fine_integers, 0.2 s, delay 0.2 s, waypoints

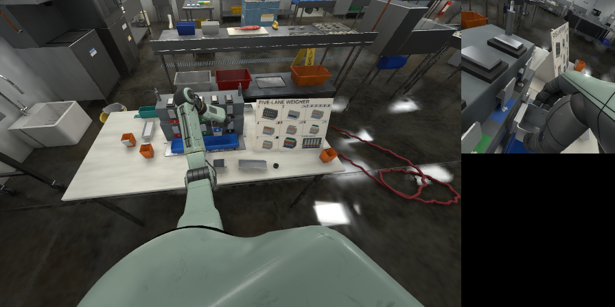R 656 -397 168, 23 -13 -97, -52 -85 -1, 50, tips 19 21 149, 31 90 150, 8 90 150, -13 51 67. Base. Head -38 52. Camera 89 -47 747, 48 -38 -79, -62 -79 0
65559,-39701,16776,29390,-8336,3921,4974,1937,2103,14878,3051,8993,15008,814,8981,14951,-1347,5094,6747,0,0,0,-6673,9057

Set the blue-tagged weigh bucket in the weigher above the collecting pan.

65859,-39929,16048,29282,-8170,3986,3560,2064,3701,14655,2966,8142,14888,801,8235,14770,-1345,5098,6739,-1,0,0,-6673,9057
